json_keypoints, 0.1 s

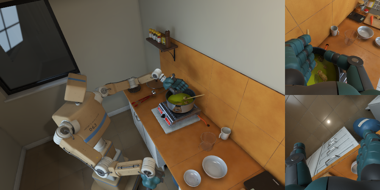R 662 -241 162, 0 0 -100, 0 100 0, 156, tips 0 -96 181, 43 93 184, 14 93 184, -14 93 184, -43 93 184. L 698 484 385, 82 -13 -56, -15 -99 1, 33, tips 0 -9 166, 43 -68 183, 14 -68 183, -14 -68 183, -43 -68 183. Camera 905 -618 1289, -37 69 -62, 92 36 -14
{"right": {"points": [662.2, -241.0, 281.6, 661.8, -329.6, 161.8, 661.7, -153.2, 161.3], "thumb": [0.0, -95.8, 180.6], "index": [42.7, 92.9, 183.7], "middle": [14.2, 92.9, 183.7], "ring": [-14.2, 92.9, 183.7], "little": [-42.7, 92.9, 183.7]}, "left": {"points": [599.5, 499.5, 451.8, 694.0, 457.9, 385.0, 701.9, 510.8, 384.6], "thumb": [0.0, -9.2, 165.8], "index": [42.7, -68.5, 183.5], "middle": [14.2, -68.5, 183.5], "ring": [-14.2, -68.5, 183.5], "little": [-42.7, -68.5, 183.5]}}

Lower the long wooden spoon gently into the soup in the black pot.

{"right": {"points": [661.9, -241.1, 281.6, 661.8, -329.5, 161.7, 661.7, -153.1, 161.5]}, "left": {"points": [586.0, 487.9, 467.9, 673.0, 442.5, 393.8, 682.7, 495.0, 392.3], "thumb": [0.0, -9.0, 165.8], "index": [42.7, -68.0, 184.0], "middle": [14.2, -68.0, 184.0], "ring": [-14.2, -68.0, 184.0], "little": [-42.7, -68.0, 184.0]}}
